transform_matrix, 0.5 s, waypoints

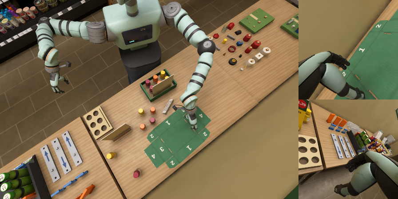R 317 -502 266, 1 1 -100, 82 -58 0, 45, tips 13 10 105, 18 68 106, 3 68 105. L 692 159 104, 1 0 -100, -98 -19 -1, 66, tips 12 0 105, 18 -79 106, 3 -79 106. Base. Camera 770 -66 956, -33 3 -95, 26 96 -6
right matrix: 0.577 0.817 0.006 0.317 0.817 -0.577 0.006 -0.502 0.008 0.001 -1.000 0.266; gripper: 0.045; thumb: 0.013 0.010 0.105; index: 0.018 0.068 0.106; middle: 0.003 0.068 0.105
left matrix: 0.191 -0.982 0.007 0.692 -0.982 -0.191 -0.003 0.159 0.004 -0.006 -1.000 0.104; gripper: 0.066; thumb: 0.012 0.000 0.105; index: 0.018 -0.079 0.106; middle: 0.003 -0.079 0.106
base: 0.000 0.000 0.000

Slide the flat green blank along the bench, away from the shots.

right matrix: 0.577 0.817 0.006 0.317 0.817 -0.577 0.006 -0.502 0.009 0.001 -1.000 0.265
left matrix: 0.191 -0.982 0.008 0.692 -0.982 -0.191 -0.002 0.155 0.004 -0.007 -1.000 0.042; gripper: 0.081; thumb: 0.012 0.010 0.104; index: 0.018 -0.089 0.104; middle: 0.003 -0.090 0.105
